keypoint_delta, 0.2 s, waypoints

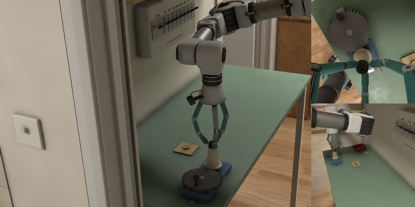R 138 722 1261, 0 100 0, -7 0 100, 25, tips 0 -20 198, 18 12 199, -10 11 197. Base. Camera 844, -2 42 91, 100 6 0

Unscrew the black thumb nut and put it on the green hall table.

R501499498480500519518500481t500501500i499500500m501491498 B500500500
